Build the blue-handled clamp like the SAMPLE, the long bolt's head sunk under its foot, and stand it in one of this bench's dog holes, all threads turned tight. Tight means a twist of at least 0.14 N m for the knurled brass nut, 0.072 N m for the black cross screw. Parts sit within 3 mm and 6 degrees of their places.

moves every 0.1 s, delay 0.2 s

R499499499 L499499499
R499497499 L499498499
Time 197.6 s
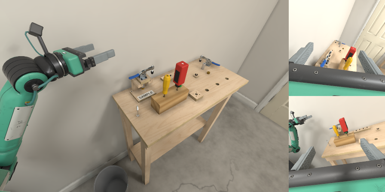C545 R612575305427507568567524570110e618637212 L465555360568507573573483434110e377622288 E506546

R500493499e500494500 L500493499e501494500
R500487499e499487500 L500487499e501488500
R499482498e499482500 L499481498e500482499
R499477498e502479501 L499477498e500479501
R499472499e505476502 L499473499e500476505
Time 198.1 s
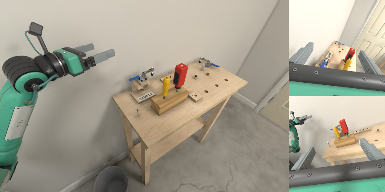C545 R612575305427507568567524570110e618638212 L465554360568507573573483434110e377623288 E506546

R500475499e503478502 L500475499e501477504
R500479499e500480501 L500479499e500480501
R499480499e500480500 L499480499e500481500
R499480499e500480500 L499480499e500481499
R499480499e499480500 L499480499e500481499
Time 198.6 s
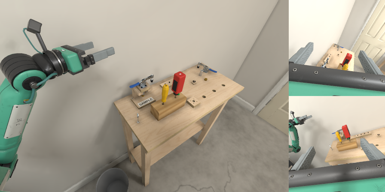C545 R612574305427507568567524570110e619636212 L465553360568507573573483434110e377621289 E506546

R500479499e500480501 L499480498e500480499
R500479499e500480501 L500479498e500480500
R499478499e501479501 L500478499e501479501
R499479499e500479500 L499479499e501480500
R499478499e500479500 L499479499e500480500
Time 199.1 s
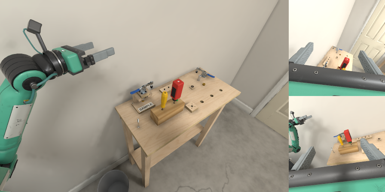C545 R612574305427507568567524570110e619636212 L465553360568507573573483434110e377621289 E506546

R499478498e500479500 L499478498e500479500
R499479498e500479500 L499478499e500479500
R500482499e498481500 L499481499e500481498
R500486499e496483499 L500486499e500485494
R499492499e497490499 L500492498e500492496
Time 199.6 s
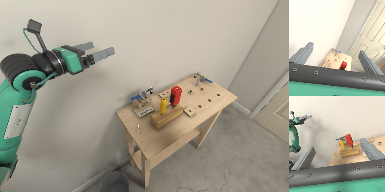C545 R612574305427507568567524570110e619636212 L465553360568507573573483434110e377621289 E506546

L499497498
hold
hold
hold
hold
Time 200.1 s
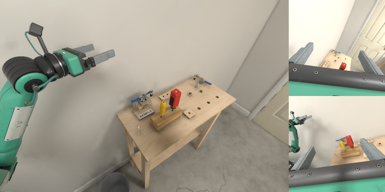C545 R612576305427507568567524570110e618637211 L465555360568507573573483434110e377622287 E506546

B500499501
B501494503
B503487507
B506481511
B507475515
B508468519
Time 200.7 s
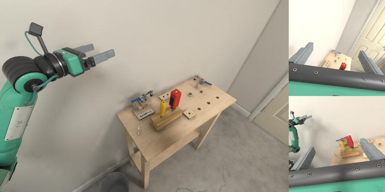C545 R612575305427507568567524570110e621637213 L465555360568507573573483434110e379622288 E506546

B510463522
B512458525
B513453528
B515448531
B516444533
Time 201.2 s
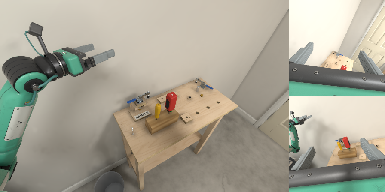C545 R612575306427507568567524570110e622637214 L465555360568507573573483434110e379622287 E506546

B517441535
B518438537
B519435539
R500499499 B519433540
B520432540
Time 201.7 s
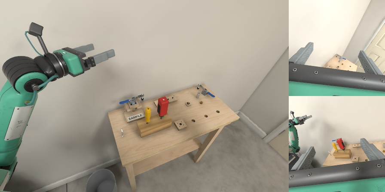C545 R612575306427507568567524570110e622637214 L465555360568507573573483434110e380622287 E506546

B520432540
B520432541
B520432541
B519433540
B519435538
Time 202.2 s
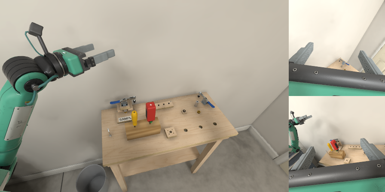C545 R612575306427507568567524570110e622637214 L465555360568507573573483434110e380622287 E506546

B518437537
B517440536
B516444534
B515448531
B513453528
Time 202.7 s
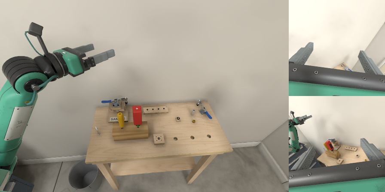C545 R612576305427507568567524570110e621637214 L465554360568507573573483434110e378622287 E506546

B512458525
B510463522
B508468519
B507474515
B505481511
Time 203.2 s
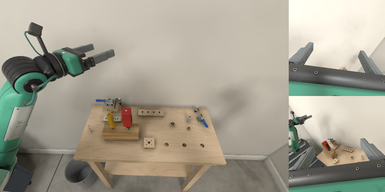C545 R612576305427507568567524570110e618637211 L464554360568507573573483434110e376622287 E506546

B503487508
B502494504
hold
hold
hold
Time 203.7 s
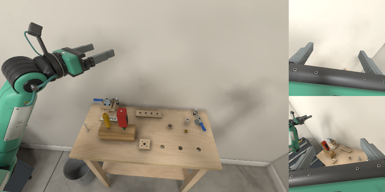C545 R612575305427507568567524570110e617637212 L464554360568507573573483434110e376622287 E506546

hold
hold
E494505
E483513
E475520
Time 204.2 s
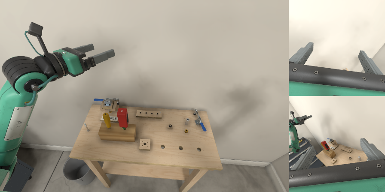C546 R612575305427507568567524570110e618637212 L465554360568507573573483434110e377622287 E506546

E479517
hold
hold
hold
hold
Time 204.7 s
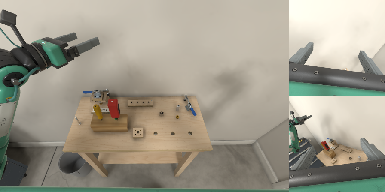C550 R605574317421507561560524576110e619635224 L452553357561507579579483441110e372620277 E500550

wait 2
R492505500500500498462 L495508498499500501460
R484512502500499496500 L490519496497499502460
R472521504500498494500 L482533494493498504460
R462529506500497491500 L477544492491498506500
R458532507499496489500 L474550491489498507460
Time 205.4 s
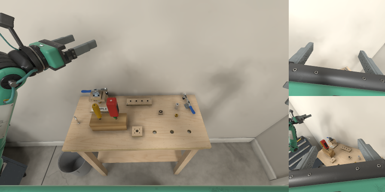C550 R597580319420511559560521577072e617637223 L448561356559513580580483443104e368621269 E500550

R459533507499496488500 L473551491488497508460
R459534507499495488500 L473551491488497508472
R459534507499495488500 L474551491488497508500
R460533507499495488500 L474551491488496509500
R460533507499494488500e498503511 L474552491489496509500e490491472
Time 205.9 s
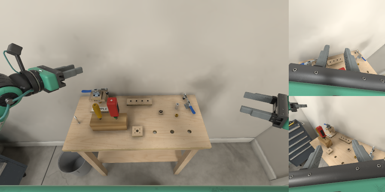C550 R575598324420530552557509582072e614639222 L434590352552538577585483451036e359619246 E500550

R460533507499493488500e498503515 L474551491489496508500e492492475
R460533507499493488500e498502517 L474551491489496508500e495493478
R460533507499492489500e498502520 L474550491489495508500e497495481
R461533507499492489500e495504524 L474550490490495508500e497496483
R461534507498492489500e492505526 L474550489490496508500
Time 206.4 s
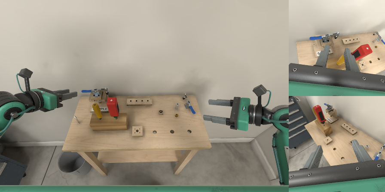C550 R554615328422547542548500588072e613640230 L421616348539559571591487460036e356615232 E500550

R461533507498492489500e489506528 L474549489490496508500
R460532507498491490500e486506530 L475549492491495509500
R460533507498491490500e483506531 L478548495491495509500
R461532507498491490500e480506531 L485543501492496507500
R462532506498490491500e478506531 L492535506494497506500
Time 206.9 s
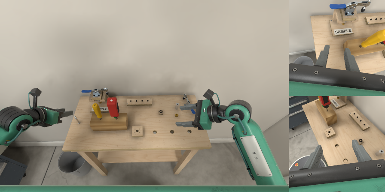C550 R529636333428565526530495595072e606644245 L405647344521577560596496471036e356614227 E500550

R461532506497490491500e476505531 L498523506496498504500
R461532506497490491500e474503531 L501512505
R463532504497489492500e474502529 L502504502
R466533502497489492500e475501525
R472530501498491494500e478500520
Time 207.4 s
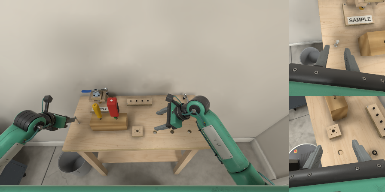C550 R510653336436576510512497599072e593646262 L403659347515582555597500474036e359619230 E500550

R478525500498494496500e482500513 L501499499
R486518499499496498500e487501507
R493510499500498499500
R498505499
hold
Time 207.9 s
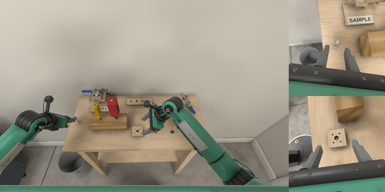C550 R497667337443582499498500600072e585646268 L404659347515582555597500474036e360619230 E500550

R501499499
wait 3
L501498498
R502498498 L501497498
hold
hold
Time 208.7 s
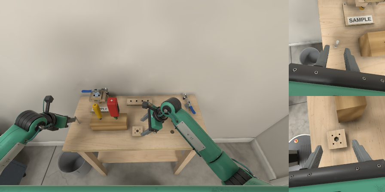C550 R496668337443582499498500600072e585646268 L404658347515582555597500474036e359619230 E500550

hold
R499505499 L502503502
R496511499 L503507504
R493517499500501500500 L503512507500499500500
R490519499 L503515510
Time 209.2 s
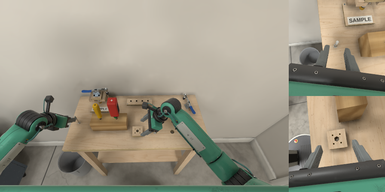C550 R496670337443582499498500600072e584647267 L404660348515582555597500474036e360620231 E500550

R489518498 L504516511
R491514499 L504515510
R495508499 L504512508
R498504499501500500460 L503508505
R499501499500500500460 L502504503
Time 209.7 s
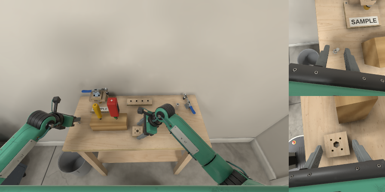C550 R490679337443582499499500600072e581648266 L406669354515582555597500475036e365626235 E500550

R500500498500500500460 L501502501
R501499499500500501490 L501500500
R501499499500500501490e497501498
R501499499500500500490
L501499499500500500464
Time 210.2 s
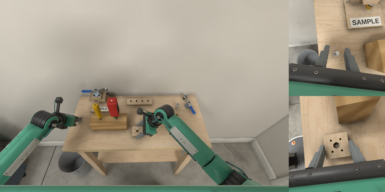C550 R490679337442582499499500600055e580648266 L406670355514582555597500475036e366627236 E500550

hold
hold
hold
hold
hold
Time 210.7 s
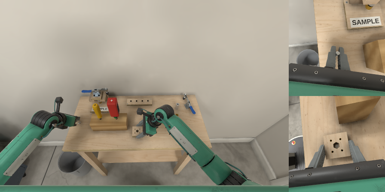C550 R490679337443582499499500600055e580648266 L406671355515582555597500475006e366627237 E500550

R501496499 L501494499
R501492499501498500500 L502488499500499499500
R504488499501490498500 L505478500497496494500
R508487498502482496500 L510470503494493488500
R513488499501473496500e507485532 L519467508490488483500
R519490499500467497500e506482535 L529466511487485479500
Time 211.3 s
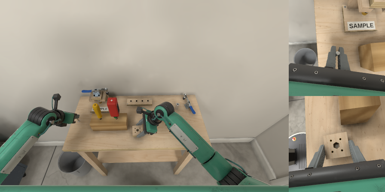C550 R491675337446584493485499599055e582646272 L408662356519583553598490481006e366626240 E500550

R523493500499464498500e506481535 L536467514486484477500
R525496500499464499500e504480533 L539469515486484478500
R525499500499464499500e503478532 L542471514485484480500
R525500500499464499500e508471537 L543472512483485481500
R525503501499464499500e511464541 L545472511482485480500
